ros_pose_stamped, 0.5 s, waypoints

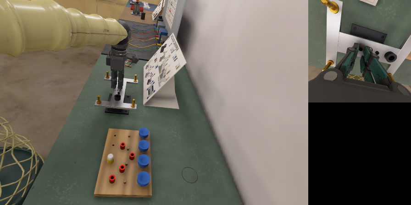R 751 66 957, -1 -1 -100, -11 -99 1, 16. Camera 762 -584 1390, 21 75 -62, 98 -13 17
pose: {position: {x: 0.7513, y: 0.0661, z: 0.9566}, orientation: {x: 0.998, y: -0.055, z: -0.006, w: 0.004}}
gripper: {position: 0.0158}

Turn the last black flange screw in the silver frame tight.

pose: {position: {x: 0.7516, y: 0.0662, z: 0.9574}, orientation: {x: 1.000, y: -0.031, z: -0.006, w: 0.003}}
gripper: {position: 0.0000}
